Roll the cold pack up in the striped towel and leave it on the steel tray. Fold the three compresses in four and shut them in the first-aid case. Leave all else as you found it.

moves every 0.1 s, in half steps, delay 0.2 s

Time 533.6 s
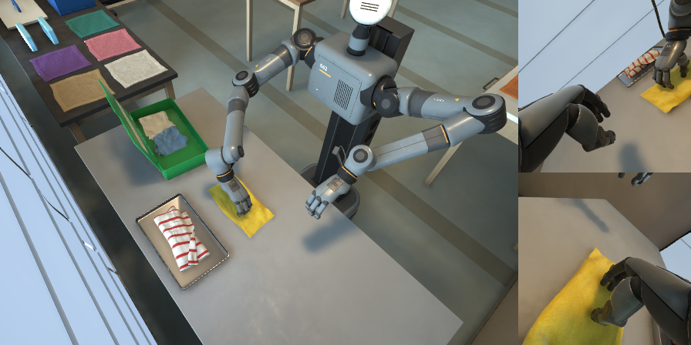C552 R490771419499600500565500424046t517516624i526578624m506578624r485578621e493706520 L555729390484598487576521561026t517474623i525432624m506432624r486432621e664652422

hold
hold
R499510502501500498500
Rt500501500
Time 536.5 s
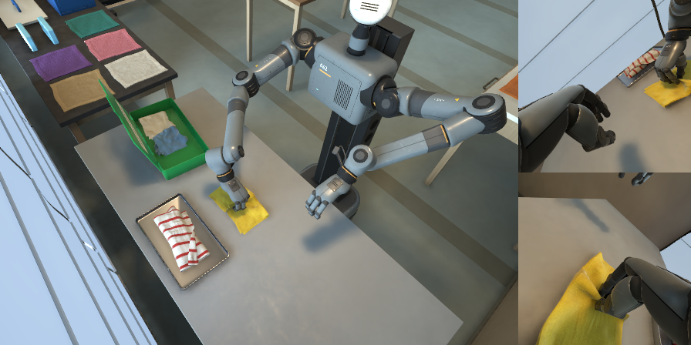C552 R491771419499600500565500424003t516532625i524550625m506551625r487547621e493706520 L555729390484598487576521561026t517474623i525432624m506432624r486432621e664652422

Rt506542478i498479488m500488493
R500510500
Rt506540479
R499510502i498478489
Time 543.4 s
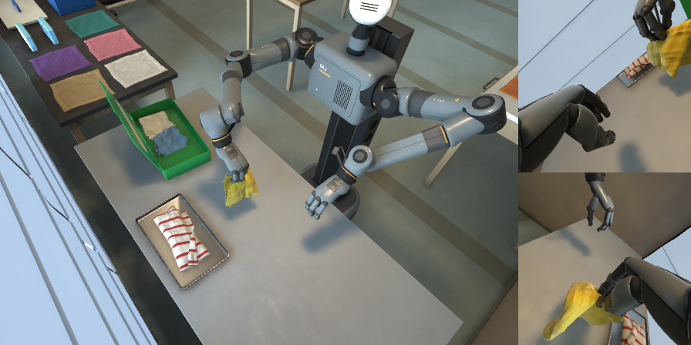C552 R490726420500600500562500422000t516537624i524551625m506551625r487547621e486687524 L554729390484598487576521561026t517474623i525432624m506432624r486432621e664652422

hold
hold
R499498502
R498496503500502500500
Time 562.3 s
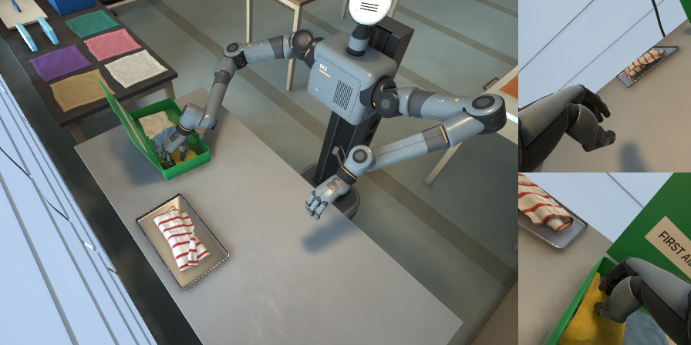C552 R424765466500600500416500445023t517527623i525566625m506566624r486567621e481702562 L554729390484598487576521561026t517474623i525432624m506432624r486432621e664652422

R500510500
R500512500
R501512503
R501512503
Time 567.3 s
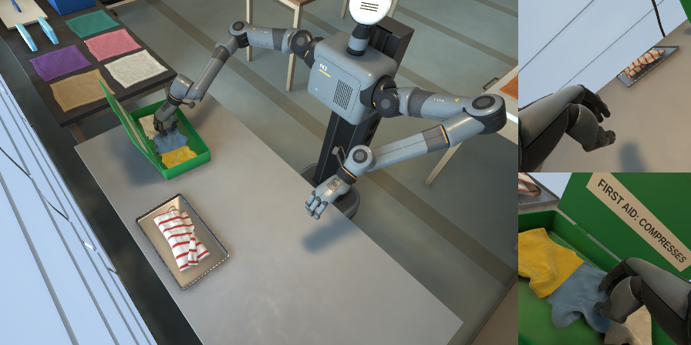C552 R409762506500600500417500445023t517527623i525566625m506566624r486567621e486692587 L554729390484598487576521561026t517474623i525432624m506432624r486432621e664652422

R500512500
R500512500
R500512500
R499512502
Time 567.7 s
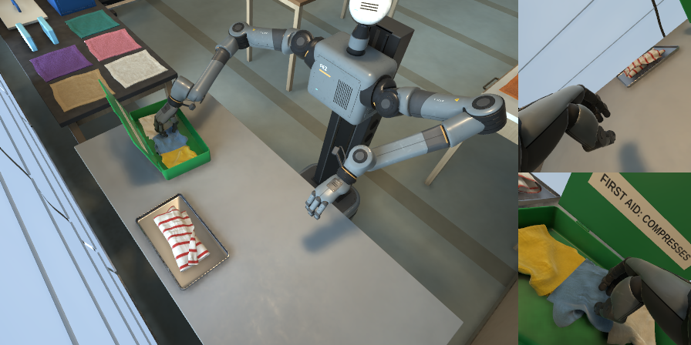C552 R409764506500600500417500445023t517527623i525566625m506566624r486567621e486693587 L554729390484598487576521561026t517474623i525432624m506432624r486432621e664652422

R499512502
R500510500
R500510500
R500512500
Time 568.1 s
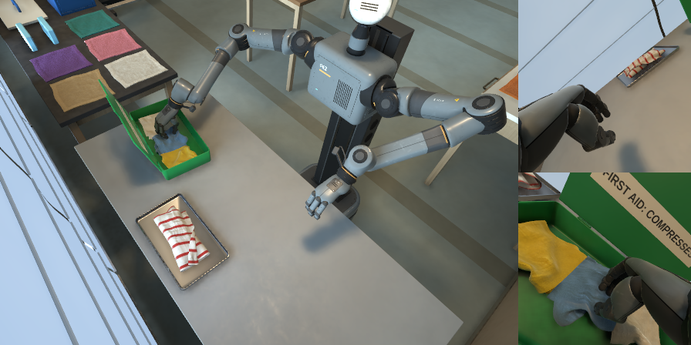C552 R409767506500600500417500445023t517527623i525566625m506566624r486567621e486694586 L554729390484598487576521561026t517474623i525432624m506432624r486432621e664652422

R500510500
R502506501500502500500
hold
R500502500
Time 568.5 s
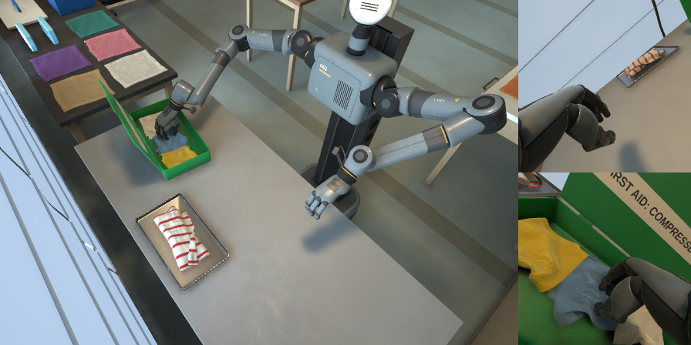C552 R409768506500600500416500445022t517527623i525566625m506566624r486567621e486695586 L554729390484598487576521561026t517474623i525432624m506432624r486432621e664652422

Rm500500501
R500500500t500497501i500503500m500503501r500503500
R500498500i500504500m500504501
R500492500t500498500m500504500
R500486500499500502500i500503500
R503480499i500501500
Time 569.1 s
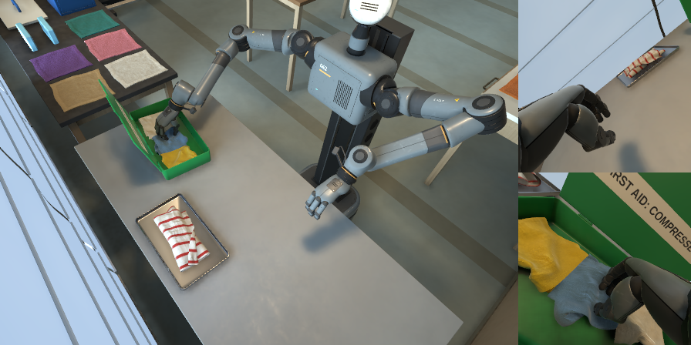C552 R409768506500600500416500445028t517525624i525569625m506569625r485569621e486695586 L554729390484598487576521561026t517474623i525432624m506432624r486432621e664652422

R503474499499498502500i500499500m500499500
R501468498
R502462497499500502500
R502456497498500503500
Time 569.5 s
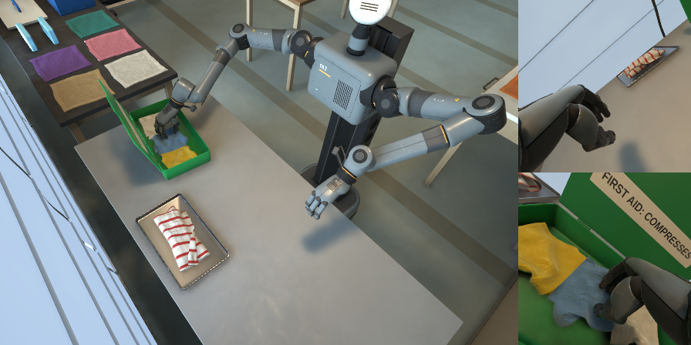C552 R409764506499600499417498445029t517525623i526570625m506570625r485569621e486693588 L554729390484598487576521561026t517474623i525432624m506432624r486432621e664652422

R502452497497500505500
R503450495494500506500
R500448496494500506500
R499448495496500507500e502474508
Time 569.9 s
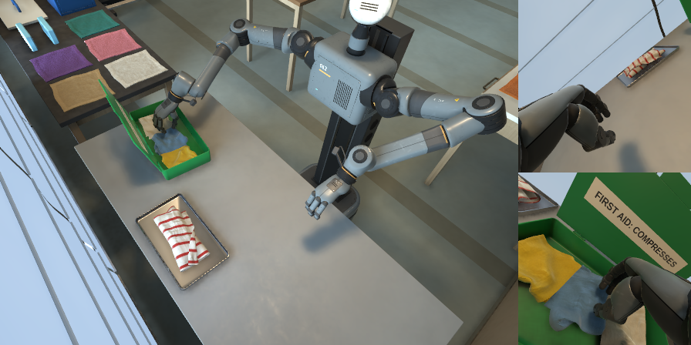C552 R409754505496600498417495445028t517525623i526569625m506569625r485570621e487689590 L554729390484598487576521561026t517474623i525432624m506432624r486432621e664652422

R495446493495500509500
R493448491495500509500
R493448491495500509500
R492450493493500508500
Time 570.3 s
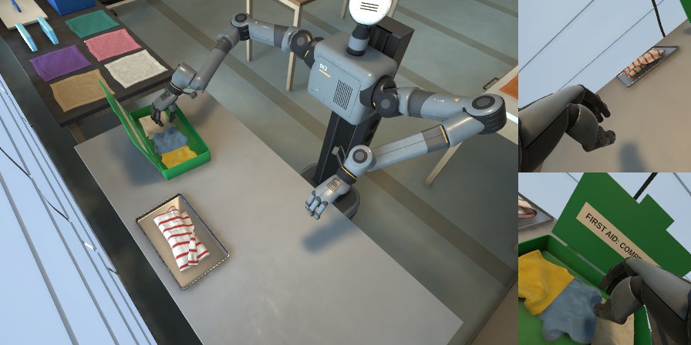C552 R408741504489599493417487445028t517525623i526569625m506569625r485570621e488684592 L554729390484598487576521561026t517474623i525432624m506432624r486432621e664652422

R492450490493500508500
R491450488496500507500
R490450489496500507500
R490450489495500509500
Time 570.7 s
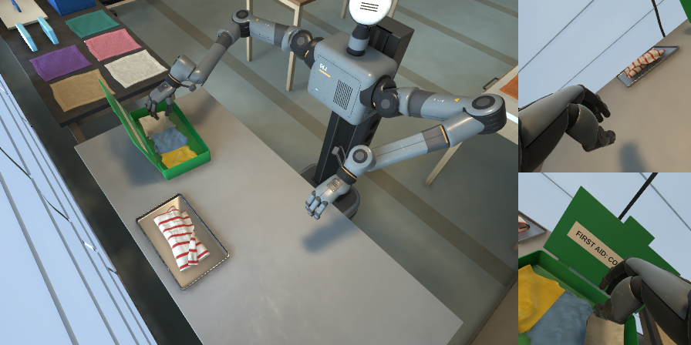C552 R406730501483598489418480446028t517525623i526569625m506569625r485570621e488682593 L554729390484598487576521561026t517474623i525432624m506432624r486432621e664652422

R488452488496500507500
R487452487497500505500
R486450485495500504500
R484450484494500506500
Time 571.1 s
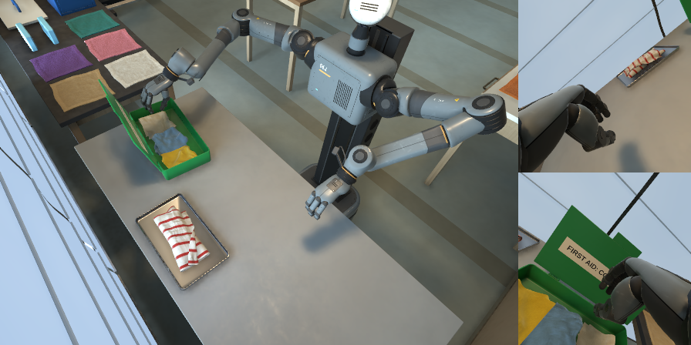C552 R403721499479597486419475447028t517525623i526569625m506569625r485570621e488680591 L554729390484598487576521561026t517474623i525432624m506432624r486432621e664652422

R481450484496500507500
R478452482497500505500
R476454481497500505500
R476456481497500505500e489494475
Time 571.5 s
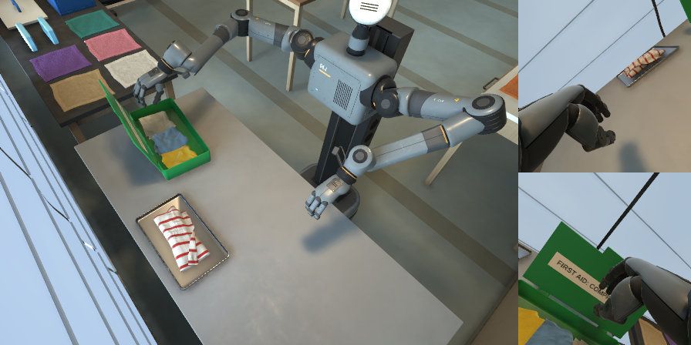C552 R399710496475595483420470448028t517525623i526569625m506569625r485570621e486680588 L554729390484598487576521561026t517474623i525432624m506432624r486432621e664652422

R474458480497500505500e488492470
R473462479496500507500
R473470479496500507500
R468472479
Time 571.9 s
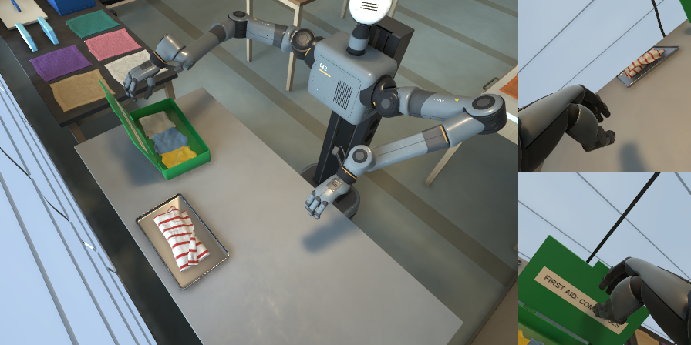C552 R394700491471594481422466448028t517525623i526569625m506569625r485570621e483679581 L554729390484598487576521561026t517474623i525432624m506432624r486432621e664652422

R463476476
R461480472499500502500
R459482471
R460488474
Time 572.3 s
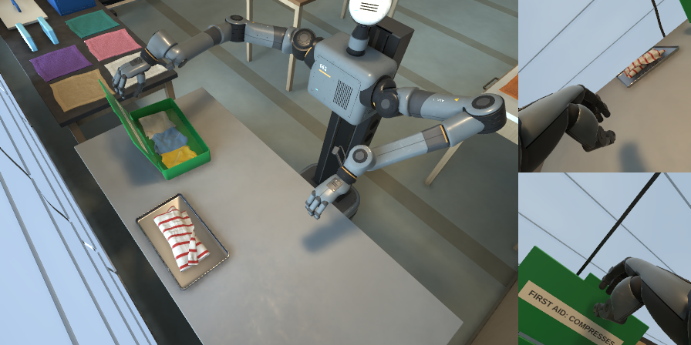C552 R386695486469593480422463449028t517525623i526569625m506569625r485570621e480679571 L554729390484598487576521561026t517474623i525432624m506432624r486432621e664652422

R463494476
R468500479
R473502482
R476506486
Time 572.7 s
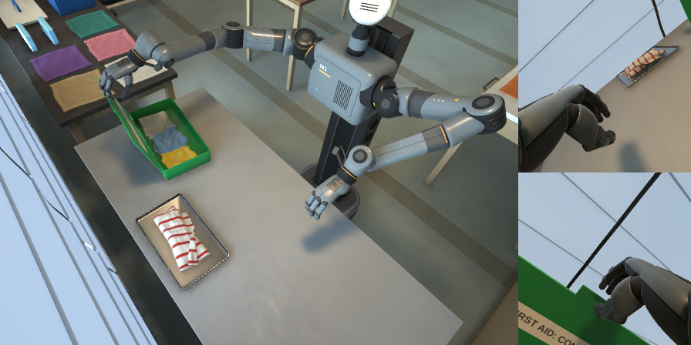C552 R378693480469593480423463449028t517525623i526569625m506569625r485570621e479679557 L554729390484598487576521561026t517474623i525432624m506432624r486432621e664652422

R481506489
R487504490
R491504495
R495502497
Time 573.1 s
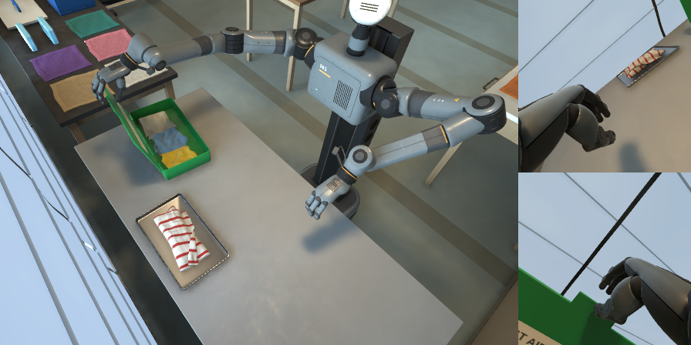C552 R373694477469593480423463449028t517525623i526569625m506569625r485570621e479678549 L554729390484598487576521561026t517474623i525432624m506432624r486432621e664652422

hold
hold
hold
R502504501
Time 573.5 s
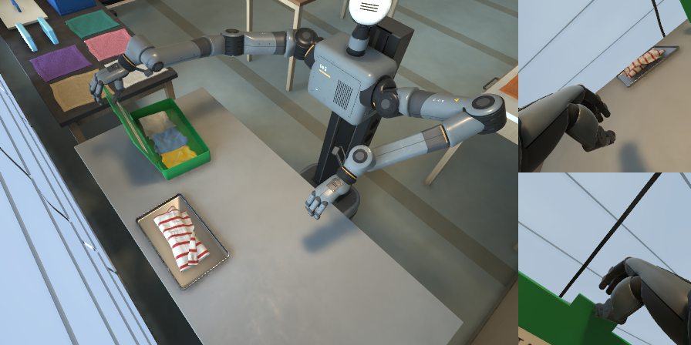C552 R372694477468593480423462449028t517525623i526569625m506569625r485570621e479678547 L554729390484598487576521561026t517474623i525432624m506432624r486432621e664652422

R502508501
R502512504
R504516505
R507522504
R505522503
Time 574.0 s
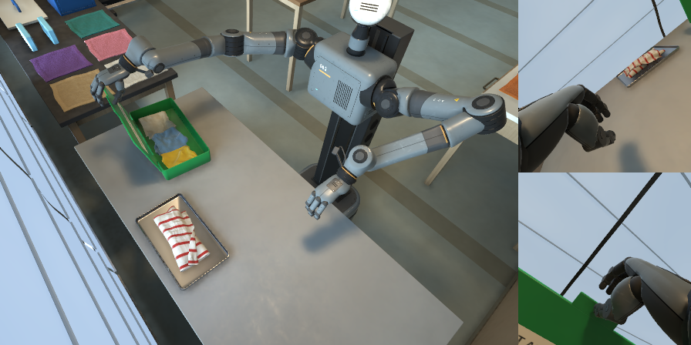C552 R373696477468593480423462449028t517525623i526569625m506569625r485570621e479680550 L554729390484598487576521561026t517474623i525432624m506432624r486432621e664652422

R504522505
R505522503
R507522504
R505518503e498502515
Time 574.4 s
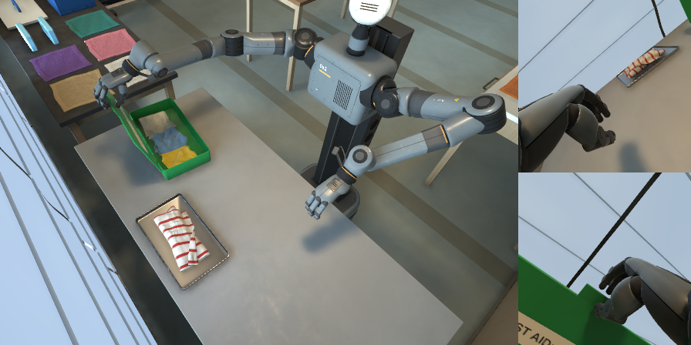C552 R374702478468593480423462449028t517525623i526569625m506569625r485570621e479683554 L554729390484598487576521561026t517474623i525432624m506432624r486432621e664652422

R502514504
R502508504
R504504500
R504500500
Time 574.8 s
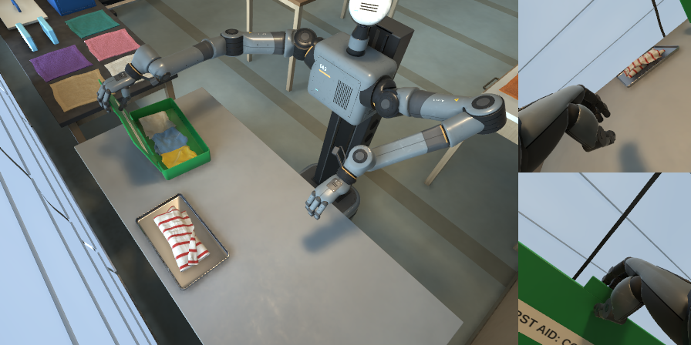C552 R375705478468593480423462449028t517525623i526569625m506569625r485570621e479683556 L554729390484598487576521561026t517474623i525432624m506432624r486432621e664652423

R505498503
R508496507
R511496509
R513496510
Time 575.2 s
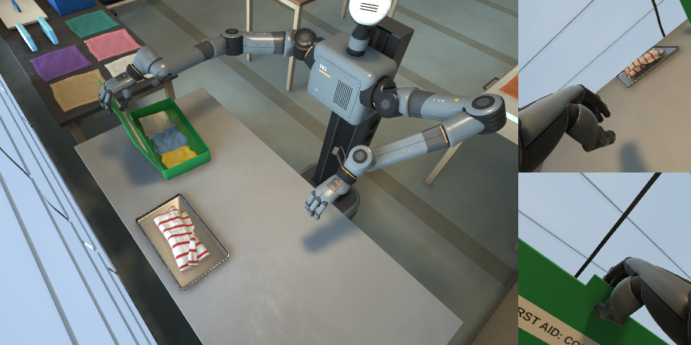C552 R376705479468593480423462449028t517525623i526569625m506569625r485570621e479683558 L554729390484598487576521561026t517474623i525432624m506432624r486432621e664652423

R516494512
R519494511
R521494515499500502500
R525494517
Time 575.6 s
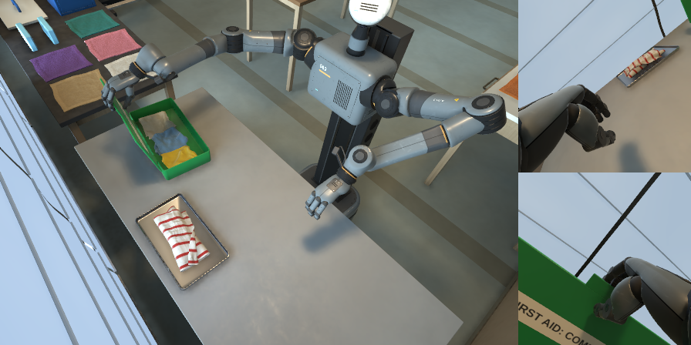C552 R379704481468593480423462449028t517525623i526569625m506569625r485570621e479683564 L554729390484598487576521561026t517474623i525432624m506432624r486432621e664652423

R528492519496500502500
R532494521496500502500
R532496521498500503500
R532498521
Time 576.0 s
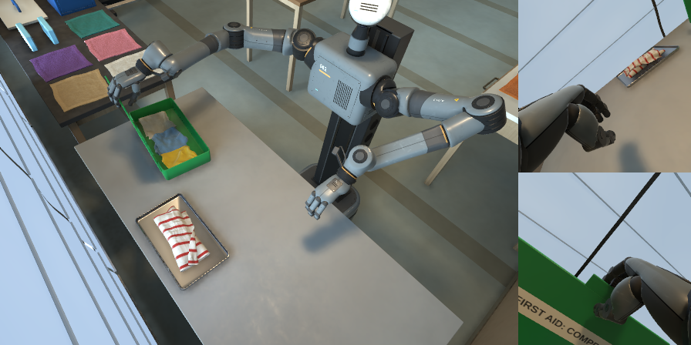C552 R385703485466592478423460450028t517525623i526569625m506569625r485570621e481683574 L554729390484598487576521561026t517474623i525432624m506432624r486432621e664652423

R533500519499500502500
R532502521498500503500
R532502521498500503500
R532502521498500503500
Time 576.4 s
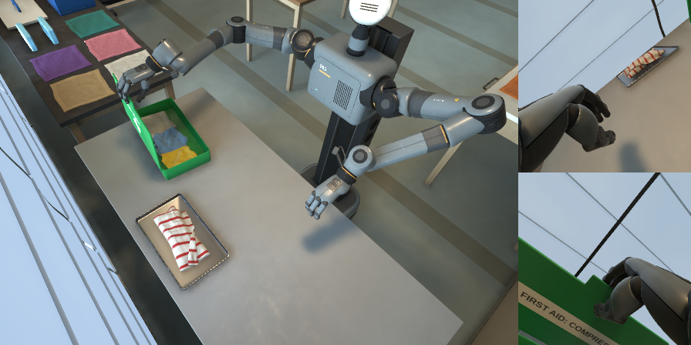C552 R391702489464591477424458450028t517525623i526569625m506569625r485570621e484682583 L554729390484598487576521561026t517474623i525432624m506432624r486432621e664652423

R532504521496500502500
R532506521496500502500
R532508521498500503500
R530510520497500505500
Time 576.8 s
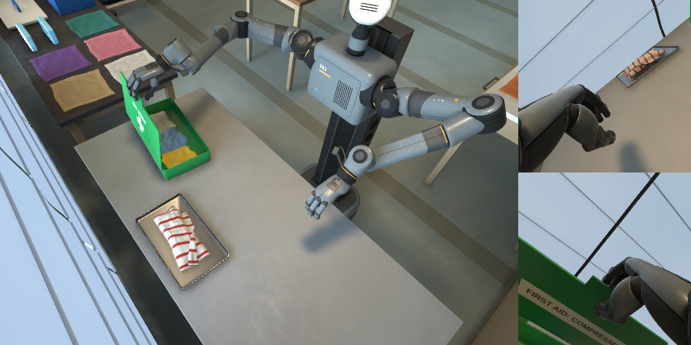C552 R398703494462589475425454452028t517525623i526569625m506569625r485570621e488681592 L554729390484598487576521561026t517474623i525432624m506432624r486432621e664652423

R530512520497500505500
R530514520498500503500
R530514520498500503500
R528514519498498503500
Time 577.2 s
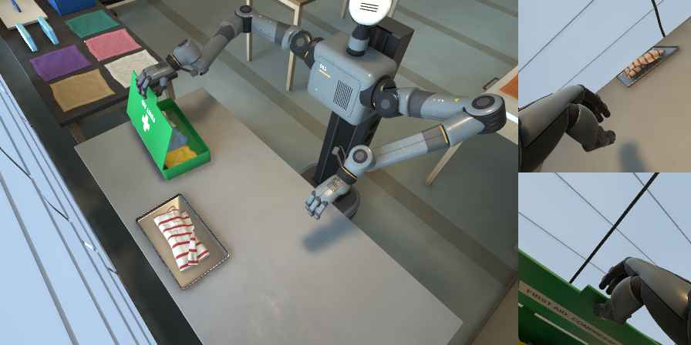C552 R406705499458587473427450453028t517525623i526569625m506569625r485570621e493678599 L554729390484598487576521561026t517474623i525432624m506432624r486432621e664652423

R528516519498498503500
R527520518498500503500
R527522518495500504500
R527522518495500504500
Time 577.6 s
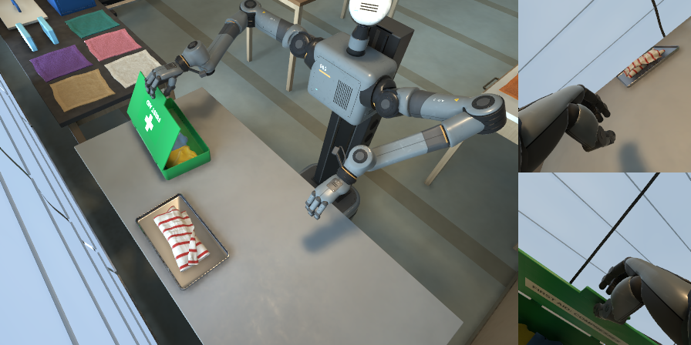C552 R411708502456585472429448453028t517525624i526569625m506569625r485570621e498675605 L554729390484598487576521561026t517474623i525432624m506432624r486432621e664652423

R525524517498500503500
R524524514498500503500
R524524514498500503500t499500500
R521524515
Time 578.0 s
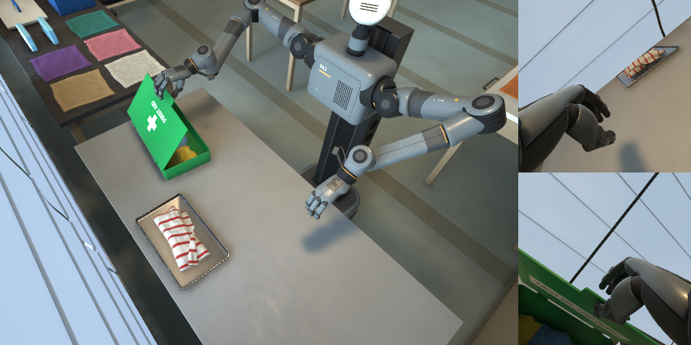C552 R417714506453583469431444455029t517524624i526569625m506569625r485570621e502671608 L554729390484598487576521561026t517474623i525432624m506432624r486432621e664652423

R521524512499498502500
R519524511498498503500
R515522511t500501500
R511520509497500501500
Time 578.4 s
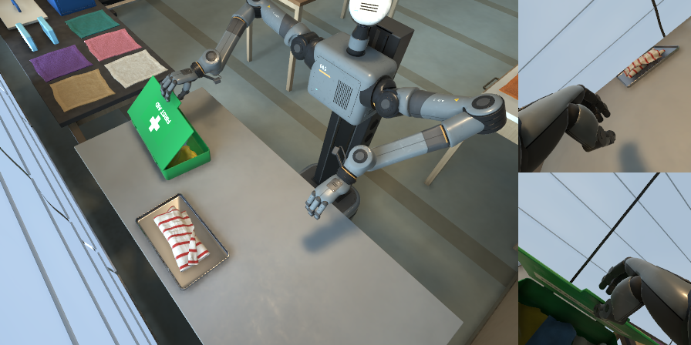C552 R421719509451582468432442455029t516524624i526569625m506569625r485570621e504667609 L554729390484598487576521561026t517474623i525432624m506432624r486432621e664652423

R510518506t501501500
R509514505499500502500t501502500
R507512504
R504510505
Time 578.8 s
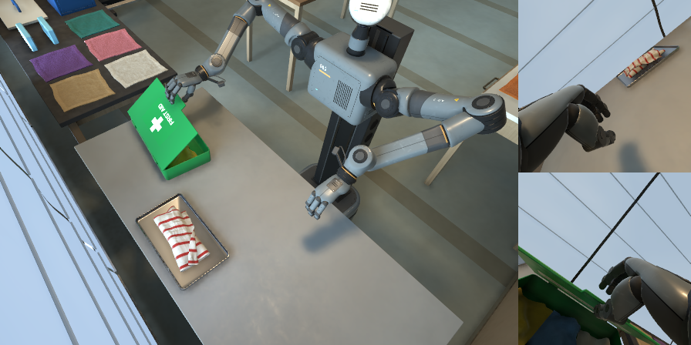C552 R424723510450580467433440456029t516523624i526569625m506569625r485570621e505666609 L554729390484598487576521561026t517474623i525432624m506432624r486432621e664652423

R502506504
R502502501
R502502501
hold
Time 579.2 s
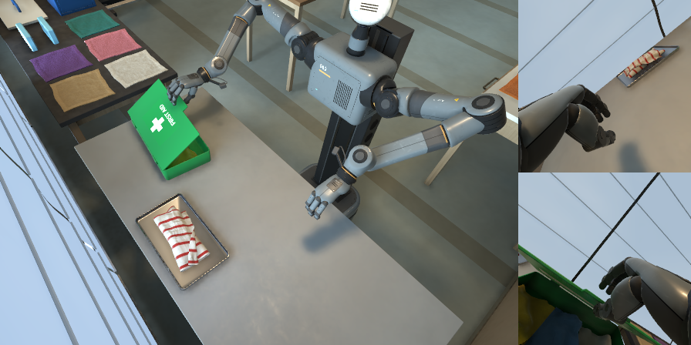C552 R425725511450580467433440456029t517524624i526569625m506569625r485570621e505665609 L554729390484598487576521561026t517474623i525432624m506432624r486432621e664652423

hold
hold
R502502501
R503504502499500502500
R505510503t500502499
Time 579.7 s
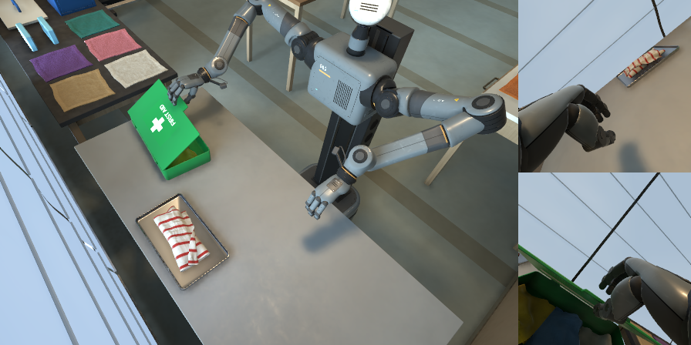C552 R425725511450580467433440456028t517524624i526569625m506569625r485570621e505665609 L554729390484598487576521561026t517474623i525432624m506432624r486432621e664652423

R507516504499500502500
R510522506498500503500
R512526507t500501500
R512530507498500503500
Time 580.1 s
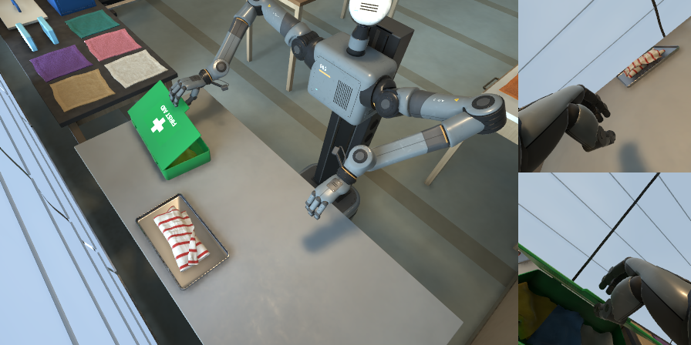C552 R427728512448579466434438457028t517525623i526569625m506569625r485570621e505666610 L554729390484598487576521561026t517474623i525432624m506432624r486432621e664652423

R511532509498500503500
R509532508496500502500e496518502
R508532507498500503500
R509530505498500503500t500501500
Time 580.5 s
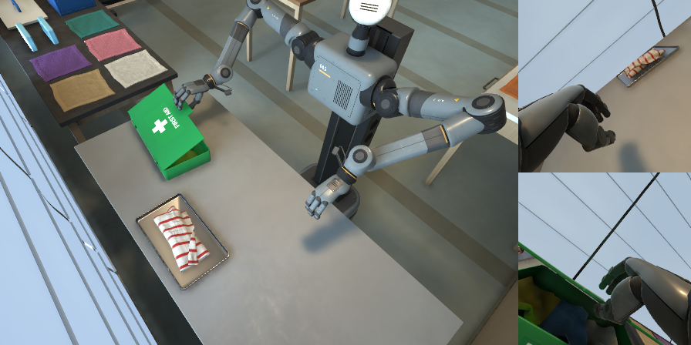C552 R429735514446577465436436458028t517525623i526569625m506569625r485570621e505670611 L554729390484598487576521561026t517474623i525432624m506432624r486432621e664652423

R509534505t500501500
R507534504499500502500t500501500
R507532504498500503500t500501500
R505532503t500501500
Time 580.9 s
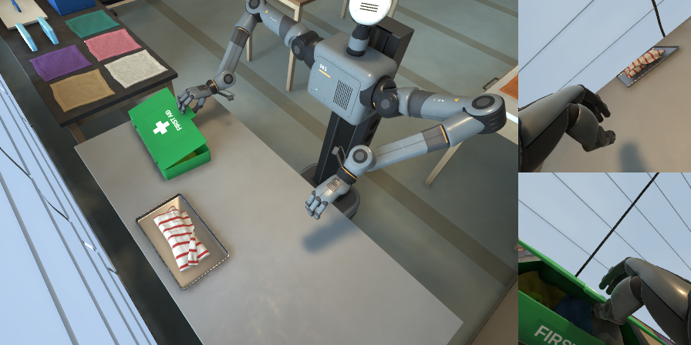C552 R431743515445575464437434459028t517525624i526569625m506569625r485570621e504677612 L554729390484598487576521561026t517474623i525432624m506432624r486432621e664652422

R503532502t500501500
R502526504t500501500
R502520501
R500514500t500501500
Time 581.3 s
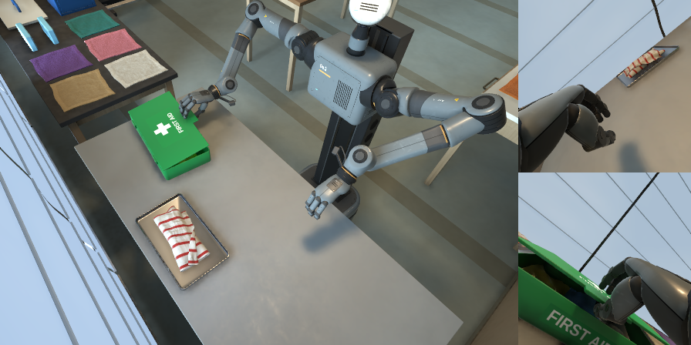C552 R432749516444574464438433459029t517524624i526569625m506569625r485570621e504683612 L554729390484598487576521561026t517474623i525432624m506432624r486432621e664652422

R500508500
R500506500
R500508500
R500508500
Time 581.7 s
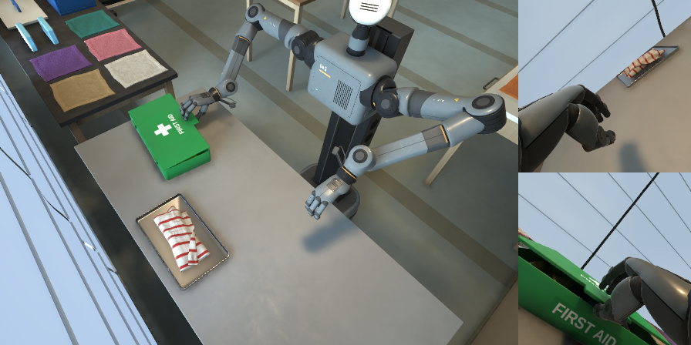C552 R432751516444574464438433459029t517524624i526569625m506569625r485570621e504685612 L554729390484598487576521561026t517474623i525432624m506432624r486432621e664652422

R500508500
R498508499
R498508499
R500508500
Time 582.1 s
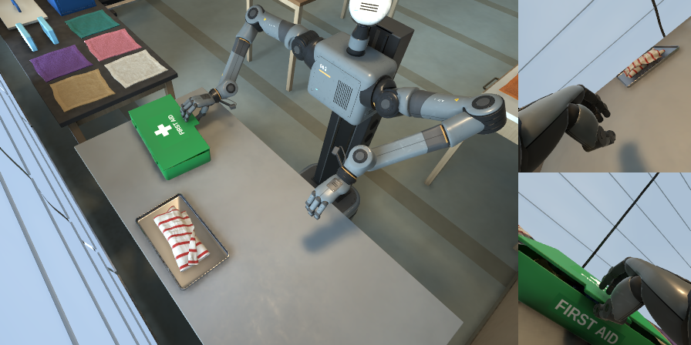C552 R432753516444574464438433459029t517524624i526569625m506569625r485570621e504687612 L554729390484598487576521561026t517474623i525432624m506432624r486432621e664652422

R500510500
R500510500
R500508500
hold
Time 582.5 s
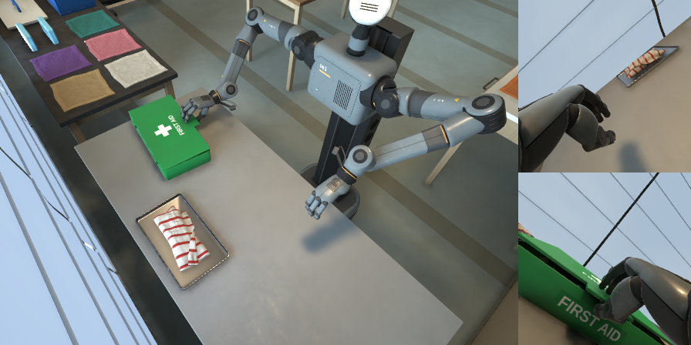C552 R432755516444574464438433459028t517525624i526569625m506570625r485570621e504689612 L554729390484598487576521561026t517474623i525432624m506432624r486432621e664652422

R500506500500500500500t500499500m500499499
hold
Rm500498499
hold
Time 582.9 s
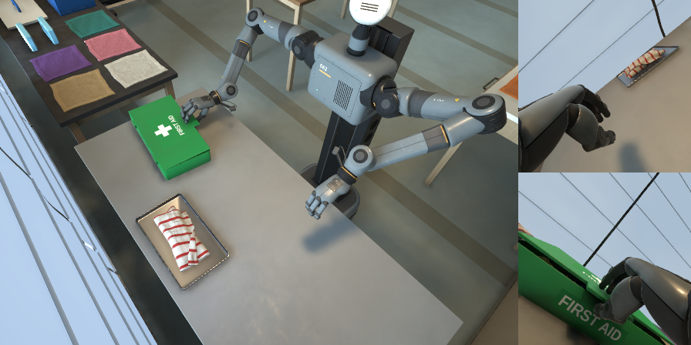C552 R432755516443574463438433460029t517524624i526569625m506570624r485570621e504690612 L554729390484598487576521561026t517474623i525432624m506432624r486432621e664652422

hold
R502506501m500497500
hold
R500508500
Rm500496500
R500510500
Ri500499500
R499512502m500496499
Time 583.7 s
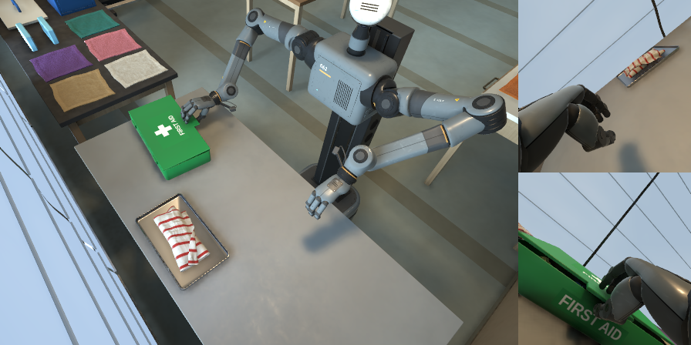C552 R432755516443574463438432460030t517524624i526569625m506570625r485570621e504690612 L555729390484598487576521561026t517474623i525432624m506432624r486432621e664652422

Rm500495499
R499514502
hold
R500514500i500499499m500494499
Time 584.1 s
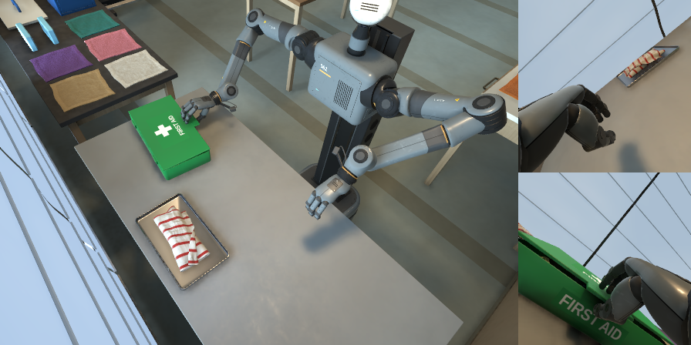C552 R432756516443573463439432460030t517524624i526569625m506571625r485570621e504691612 L555729390484598487576521561026t517474623i525432624m506432624r486432621e664652422

R500516500
hold
R499518502i500499500m500493498
hold
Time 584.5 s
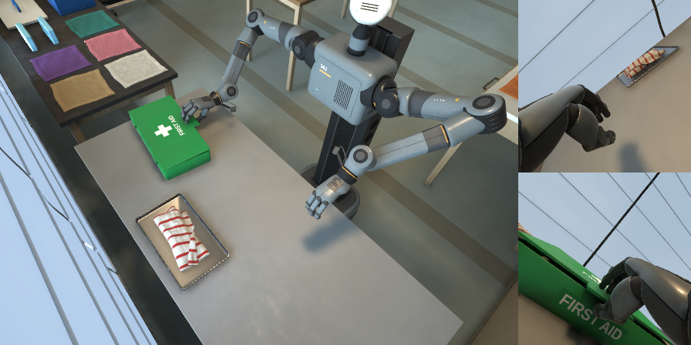C552 R432756516442573463439432460029t517524624i526569624m506571625r485570621e504691612 L555729390484598487576521561026t517474623i525432624m506432624r486432621e664652422

R499518502
R499520502m500492498
hold
R500520500
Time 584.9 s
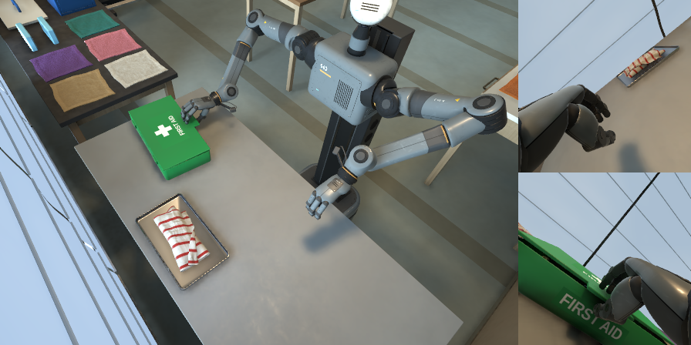C552 R432756516442573463439431460030t517524624i526569624m506571625r485570621e504692612 L555729390484598487576521561026t517474623i525432624m506432624r486432621e664652422

Rm500491498
hold
hold
Rm500491499
